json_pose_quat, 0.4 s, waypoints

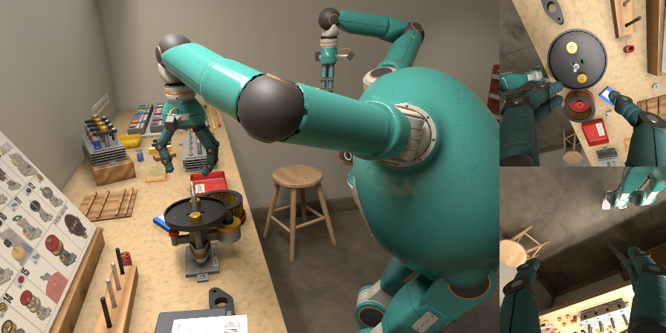R 247 -401 1081, 0 0 -100, 0 100 0, 126, tips 0 -75 146, 12 74 147, -12 74 147. L 476 292 1065, 0 -1 -100, 100 6 0, 68, tips 0 48 146, 12 -36 147, -12 -38 147. Base. Camera 125 1020 1374, 27 -89 -37, -96 -26 -6
{"right": {"position": [0.247, -0.401, 1.081], "rotation": [0.000, 0.000, 1.000, -0.001], "gripper": 0.126, "thumb": [0.000, -0.075, 0.146], "index": [0.012, 0.074, 0.147], "middle": [-0.012, 0.074, 0.147]}, "left": {"position": [0.476, 0.292, 1.065], "rotation": [0.004, 0.687, 0.727, -0.002], "gripper": 0.068, "thumb": [0.000, 0.048, 0.146], "index": [0.012, -0.036, 0.147], "middle": [-0.012, -0.038, 0.147]}, "base": [0.000, 0.000, 0.000]}

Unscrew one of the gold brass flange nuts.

{"right": {"position": [0.247, -0.401, 1.082]}, "left": {"position": [0.476, 0.294, 1.025], "rotation": [0.003, 0.686, 0.727, -0.001], "gripper": 0.042, "thumb": [0.000, 0.031, 0.146], "index": [0.012, -0.024, 0.147], "middle": [-0.012, -0.026, 0.147]}}
